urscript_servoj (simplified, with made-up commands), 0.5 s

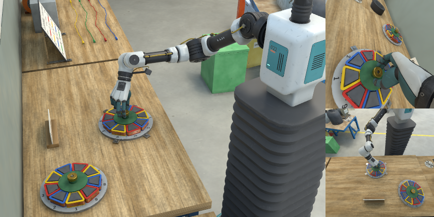R joints 11 52 80 80 -71 -54, 436 -486 69, 0 -1 -100, 74 67 -1, 39, tips 14 19 125, 24 74 126, 6 74 125, -10 40 66, -21 39 59. Torso joints 444. Base. Camera 1057 851 1093, -43 -70 -57, -85 52 0
servoj([0.1905, 0.9066, 1.3907, 1.3881, -1.2457, -0.9445])
rq_move(150)
set_thumb([0.014, 0.019, 0.125])
set_index([0.024, 0.074, 0.126])
set_middle([0.006, 0.074, 0.125])
set_ring([-0.010, 0.040, 0.066])
set_little([-0.021, 0.039, 0.059])
set_torso([0.444])
set_base([0.000, 0.000, 0.0000])

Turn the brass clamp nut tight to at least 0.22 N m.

servoj([0.5484, 0.7576, 0.9983, 1.2786, -1.7090, -1.5912])
set_thumb([0.015, 0.020, 0.125])
set_ring([-0.010, 0.041, 0.066])
